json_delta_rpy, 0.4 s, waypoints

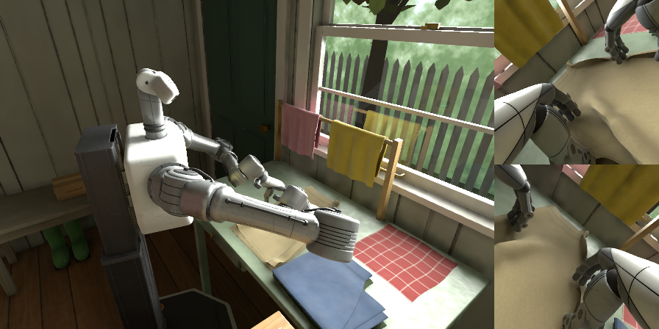R 556 -105 826, 2 1 -100, 93 37 2, 58, tips 13 13 134, 25 88 135, 7 87 135, -12 88 132. L 506 83 827, 2 0 -100, -100 8 -2, 58, tips 13 -14 134, 25 -87 135, 7 -88 135, -11 -89 132. Base. Camera 58 -909 1598, 27 84 -46, 95 -31 -2

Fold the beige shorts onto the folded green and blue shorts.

{"right": {"position": {"x": -1.2, "y": 2.1, "z": -9.9}, "thumb": {"thumb_x": -0.1, "thumb_y": 0.3, "thumb_z": 0.0}, "index": {"index_x": 0.0, "index_y": 0.2, "index_z": 0.0}, "middle": {"middle_x": 0.0, "middle_y": 0.1, "middle_z": 0.1}, "ring": {"ring_x": 0.0, "ring_y": -0.2, "ring_z": 0.0}}, "left": {"position": {"x": -0.6, "y": -0.6, "z": -10.3}, "thumb": {"thumb_x": -0.1, "thumb_y": -0.3, "thumb_z": 0.0}, "index": {"index_x": 0.0, "index_y": 0.2, "index_z": 0.0}}, "base": {"forward": -0.1, "left": 0.0, "turn_left": 0.0}}
